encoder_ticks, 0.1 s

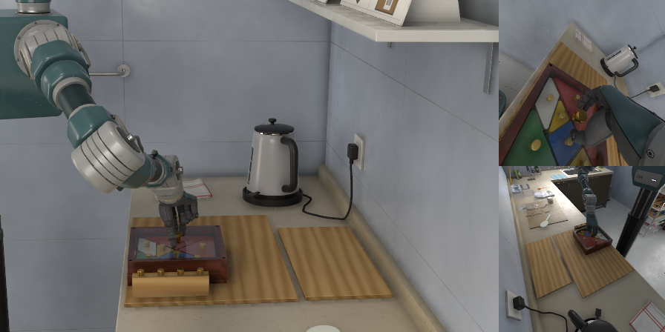R joints 16 69 -62 128 37 -31 0, 329 -123 85, 13 1 -99, 46 89 7, 44, tips 15 15 124, 24 74 125, 7 75 125, -10 40 66, -21 39 60. Torso joints 817. Base. Camera -150 -1790 744, 35 90 -27, 93 -36 2
2226,2829,1346,3507,2467,1690,2052,44,15,15,124,24,74,125,7,75,125,-10,40,66,-21,39,60,817,0,0,2048

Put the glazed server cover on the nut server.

2224,2829,1342,3502,2461,1698,2053,45,16,15,124,24,74,125,7,75,125,-10,40,65,-21,39,60,831,0,0,2048
